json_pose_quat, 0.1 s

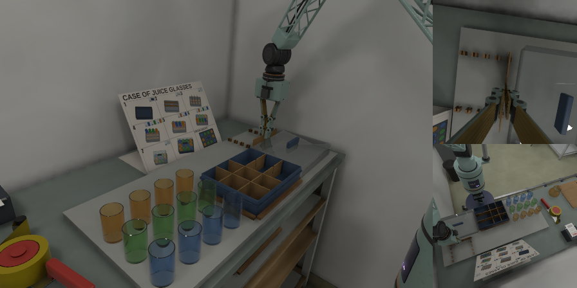R 752 -269 914, 0 0 -100, -100 0 0, 1. Camera 202 780 1363, 57 -72 -40, -77 -64 5
{"arm": {"position": [0.752, -0.269, 0.914], "rotation": [0.000, 0.707, -0.707, 0.001], "gripper": 0.001}}

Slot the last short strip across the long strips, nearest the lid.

{"arm": {"position": [0.752, -0.269, 0.919], "rotation": [0.000, 0.707, -0.707, 0.002], "gripper": 0.000}}
